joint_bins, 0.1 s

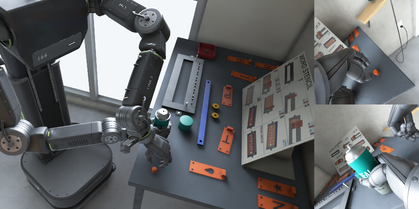R joints 26 13 -52 90 -152 13 -96, 520 130 62, 4 99 -15, 100 -4 0, 20, tips 13 22 103, 18 57 104, 4 53 105, -10 59 101, -23 69 91. L joints 98 -1 -123 73 69 -68 109, 601 -17 52, 0 0 -100, -91 -42 0, 21, tips 13 -22 104, 19 -56 105, 5 -56 105, -8 -34 55, -18 -33 50. Torso joints 737. Base. Camera 797 -401 776, -36 59 -73, 77 62 12

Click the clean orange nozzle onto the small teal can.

128 128 128 128 128 128 128 17 128 128 128 128 128 128 128 128 128 128 128 128 128 128 128 124 126 126 126 124 129 131 76 128 130 128 129 127 128 129 127 128 128 128 128 128 128 128 128 128 128 128
